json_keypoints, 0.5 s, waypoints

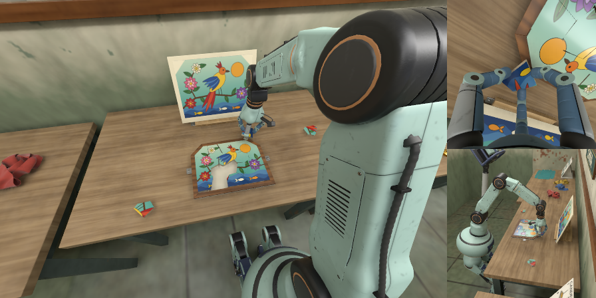R 477 12 47, -1 3 -100, -4 100 3, 38, tips 0 -28 146, 22 13 145, -23 14 145. Base. Head -10 55. Camera 50 197 561, 57 -10 -82, -17 -98 0
{"arm": {"points": [477.9, 8.9, 167.2, 477.8, -16.9, 46.4, 475.6, 41.1, 48.0], "thumb": [0.0, -28.2, 145.6], "index": [22.5, 13.0, 145.0], "middle": [-23.1, 13.9, 145.0]}, "base": [0.0, 0.0, 0.000], "head": [-0.176, 0.958]}

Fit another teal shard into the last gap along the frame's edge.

{"arm": {"points": [377.4, 85.7, 171.9, 361.6, 78.5, 51.1, 386.9, 114.6, 53.7], "thumb": [0.0, -7.5, 136.5], "index": [-2.4, -1.4, 130.4], "middle": [2.0, -1.2, 130.3]}, "base": [0.0, -0.5, 0.000], "head": [-0.174, 0.959]}
